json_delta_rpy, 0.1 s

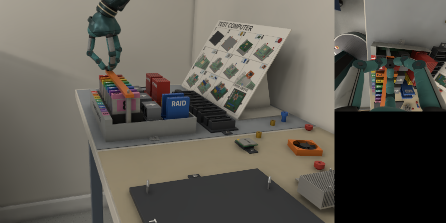R 548 -121 133, 3 -10 -99, 30 -95 11, 18, tips 0 -17 150, 15 9 150, -15 8 150. Base. Camera -360 -639 331, 89 32 -32, 34 -94 3

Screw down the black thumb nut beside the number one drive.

{"arm": {"position": {"x": 0.1, "y": 0.3, "z": -0.1}, "rotation": {"roll": 0.0, "pitch": 0.1, "yaw": -5.6}, "grip": 0.09, "middle": {"middle_x": 0.9, "middle_y": -0.9, "middle_z": -1.1}}}
